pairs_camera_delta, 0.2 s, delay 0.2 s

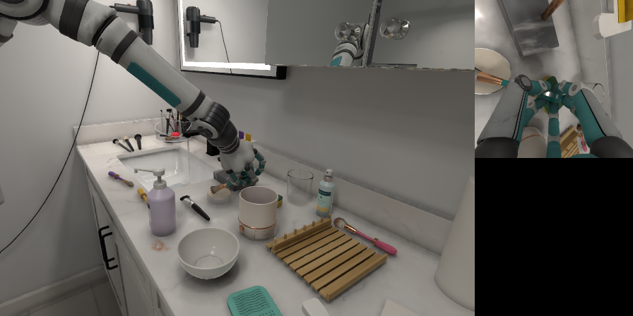R 41 51 801, 41 56 72, 84 9 -54, 23, tips 0 -22 145, 13 -5 146, 11 17 144, -10 13 146, -20 -3 145. Base. Camera 415, 2 -94 -34

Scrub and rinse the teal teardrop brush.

position x=+2 y=+1 z=-2 rotation rx=-0.1 ry=+0.0 rz=-0.3 grip=-15 thumb thumb_x=-2 thumb_y=+12 thumb_z=-6 index index_x=-15 index_y=+16 index_z=-12 middle middle_x=-8 middle_y=-14 middle_z=-9 ring ring_x=+17 ring_y=-13 ring_z=-13 little little_x=+20 little_y=-10 little_z=-9 | base forward=+0 left=+0 turn_left=+0.0
